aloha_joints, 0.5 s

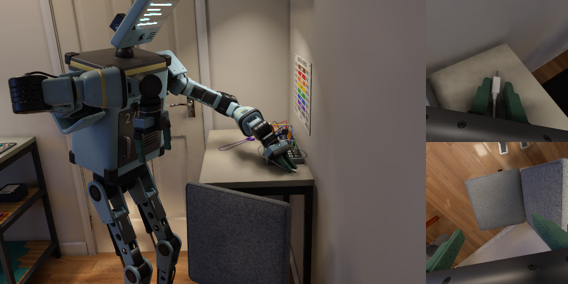R joints 131 58 -110 122 -75 86 -119, 376 -264 247, 0 0 -100, 1 100 0, 110. L joints 55 48 -60 89 35 -39 -145, 609 291 15, 72 -18 -67, -24 -97 0, 22. Torso joints 498. Base. Camera 1125 -1091 637, -51 80 -32, 85 52 -6
[0.958, 0.833, -1.048, 1.554, 0.602, -0.675, -2.531, 0.20, 2.286, 1.009, -1.924, 2.129, -1.309, 1.499, -2.069, 1.00, 0.498, 0.000, 0.000, 0.000]

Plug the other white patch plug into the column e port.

[0.957, 0.830, -1.049, 1.547, 0.600, -0.670, -2.531, 0.00, 2.287, 1.008, -1.923, 2.127, -1.308, 1.500, -2.069, 1.00, 0.498, 0.000, 0.000, 0.000]
